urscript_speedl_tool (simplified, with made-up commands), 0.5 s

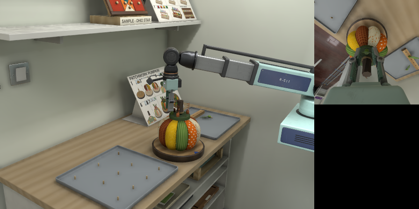R 66 442 1299, 0 100 0, -21 0 98, 29. Base. Camera 661, 1 32 95, 100 -2 0

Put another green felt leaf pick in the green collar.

speedl(in_tool([0.000, 0.000, -0.011, 0.00, 0.00, 0.00]), a=5)
rq_move(139)
set_base([0.000, 0.000, 0.000])
